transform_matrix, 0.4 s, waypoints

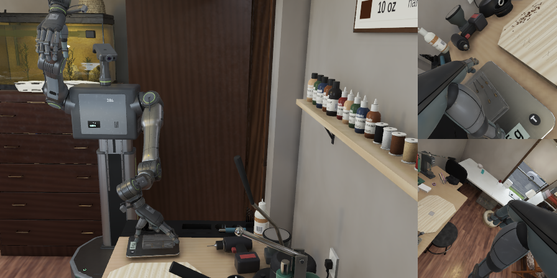R 711 4 810, 0 0 -100, 100 0 0, 114, tips 18 -13 147, 25 124 148, 5 125 149, -15 125 145, -33 123 122. L 753 338 39, -1 -9 -100, -11 -99 9, 114, tips 17 5 148, 32 -171 115, 5 -169 133, -12 -45 69, -25 -45 65. Camera 2211 570 902, -96 1 -27, 0 100 1
right matrix: 0.001 1.000 -0.003 0.711 1.000 -0.001 -0.002 0.004 -0.002 -0.003 -1.000 0.810; gripper: 0.114; thumb: 0.018 -0.013 0.147; index: 0.025 0.124 0.148; middle: 0.005 0.125 0.149; ring: -0.015 0.125 0.145; little: -0.033 0.123 0.122
left matrix: 0.994 -0.111 -0.009 0.753 -0.111 -0.990 -0.086 0.338 0.000 0.086 -0.996 0.039; gripper: 0.114; thumb: 0.017 0.005 0.148; index: 0.032 -0.171 0.115; middle: 0.005 -0.169 0.133; ring: -0.012 -0.045 0.069; little: -0.025 -0.045 0.065

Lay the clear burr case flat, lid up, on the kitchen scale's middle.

right matrix: 0.001 1.000 -0.002 0.711 1.000 -0.001 -0.001 0.004 -0.001 -0.002 -1.000 0.810
left matrix: 0.983 -0.184 0.020 0.740 -0.185 -0.982 0.045 0.337 0.011 -0.048 -0.999 0.117; thumb: 0.018 0.004 0.148; ring: -0.012 -0.045 0.070
